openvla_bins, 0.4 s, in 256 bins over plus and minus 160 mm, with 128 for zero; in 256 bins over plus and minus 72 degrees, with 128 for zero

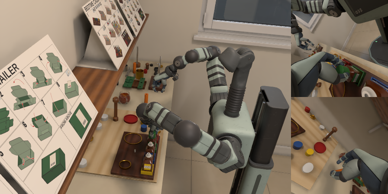R 71 -37 1647, -6 86 50, -96 -18 20, 15, tips 13 20 104, 13 58 105, 5 37 62, -8 34 55. L 37 172 1410, -7 85 51, -44 43 -78, 24, tips 16 -20 104, 20 -55 105, 5 -59 105, -8 -36 47. Base. Camera 977, 6 -86 -51

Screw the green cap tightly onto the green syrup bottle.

128 128 128 128 128 128 48 128 128 128 128 128 128 128 128 128 128 128 128 127 127 128 129 116 120 88 130 133 129 128 125 129 128 125 129 128 128 128 128 128 128
